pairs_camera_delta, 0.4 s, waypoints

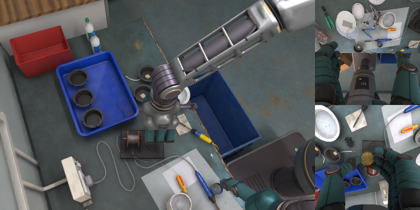R -4 81 1011, -9 42 91, 8 91 -41, 46, tips 0 -39 232, 37 36 234, 0 36 234, -37 35 234. L 263 342 749, -8 42 90, -42 -84 35, 202, tips 0 120 232, 37 -117 234, 0 -117 234, -37 -117 234. Camera 1867, 8 -42 -90

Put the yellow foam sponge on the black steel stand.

R: position x=+4 y=+91 z=-3 rotation rx=+0.4 ry=-3.7 rz=-8.7 grip=-1 thumb thumb_x=+0 thumb_y=+0 thumb_z=+0 index index_x=+0 index_y=+0 index_z=+0 middle middle_x=+0 middle_y=-1 middle_z=+0 ring ring_x=+0 ring_y=-1 ring_z=+0 | L: position x=+0 y=+0 z=+0 rotation rx=+0.1 ry=-0.1 rz=+0.1
